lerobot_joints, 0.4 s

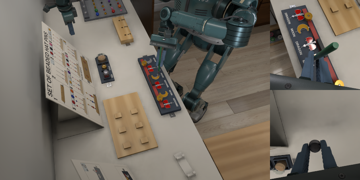R joints 109 46 -104 60 -79 95 -143, 564 -390 119, 1 0 -100, -41 -91 0, 24. L joints 112 20 -102 119 -104 97 -56, 431 77 103, 54 26 -80, 45 -89 1, 7. Torso joints 247. Base. Camera 1025 534 843, -43 -45 -78, -70 72 -3
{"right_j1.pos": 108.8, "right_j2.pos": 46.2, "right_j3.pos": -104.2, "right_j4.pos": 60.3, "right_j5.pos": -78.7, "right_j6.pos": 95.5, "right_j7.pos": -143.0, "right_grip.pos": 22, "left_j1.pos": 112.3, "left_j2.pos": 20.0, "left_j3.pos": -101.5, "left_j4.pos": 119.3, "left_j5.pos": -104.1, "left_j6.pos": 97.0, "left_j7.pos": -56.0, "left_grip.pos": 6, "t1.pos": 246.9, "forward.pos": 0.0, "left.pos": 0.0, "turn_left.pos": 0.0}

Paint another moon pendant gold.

{"right_j1.pos": 108.8, "right_j2.pos": 46.1, "right_j3.pos": -104.2, "right_j4.pos": 60.3, "right_j5.pos": -78.7, "right_j6.pos": 95.5, "right_j7.pos": -143.0, "right_grip.pos": 16, "left_j1.pos": 112.1, "left_j2.pos": 17.8, "left_j3.pos": -100.9, "left_j4.pos": 118.9, "left_j5.pos": -103.0, "left_j6.pos": 97.7, "left_j7.pos": -54.4, "left_grip.pos": 0, "t1.pos": 246.8, "forward.pos": 0.0, "left.pos": 0.1, "turn_left.pos": 0.0}
